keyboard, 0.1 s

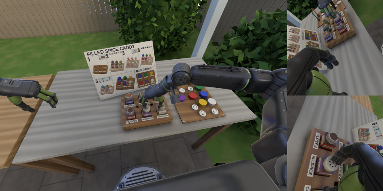R 45 459 317, 7 100 -1, -98 7 16, 58, tips 15 12 125, 24 85 126, 7 84 126, -10 41 66, -21 39 60. L -399 360 243, 0 100 -1, -94 0 -35, 61, tips 15 -9 125, 24 -85 126, 6 -85 125, -10 -40 66, -21 -39 60. Base. Head -11 50. Camera 572, 0 77 64, 100 0 0

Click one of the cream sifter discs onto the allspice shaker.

R> x1
